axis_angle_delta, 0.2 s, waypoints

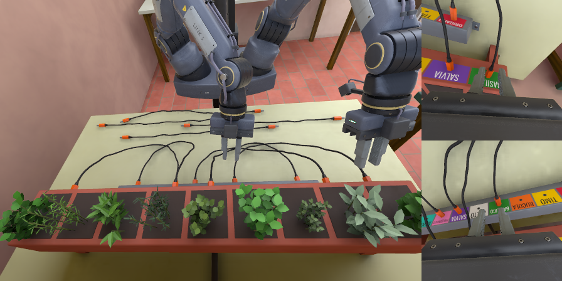R 566 11 121, 41 -7 -91, 18 98 0, 24. L 637 314 185, 40 7 -91, -18 98 -1, 24. Base. Camera 868 2 583, -61 -9 -78, -1 99 -10

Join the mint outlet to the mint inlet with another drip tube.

right position: -2.6 -3.0 2.6; rotation: -0.01 0.01 -1.00 7.5
left position: -2.7 -1.1 0.6; rotation: 0.05 0.03 1.00 8.0
base: 0.0 0.0 0.0
